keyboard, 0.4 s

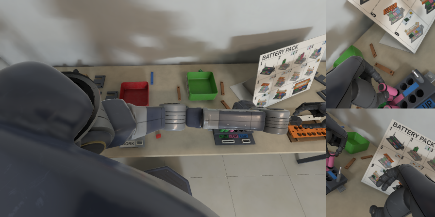R 572 535 250, -32 94 11, -36 -23 90, 40, tips 15 19 125, 24 74 126, 6 74 125, -10 40 66, -21 39 60. L 349 586 283, 0 100 0, -11 0 -99, 5, tips 15 -32 124, 16 -60 125, 7 -45 63, -10 -43 56, -22 -42 51. Base. Head 34 60. Camera 1526, 0 87 49, 100 0 0

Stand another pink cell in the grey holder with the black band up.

R> x1 L> d1 f10 s1 x5
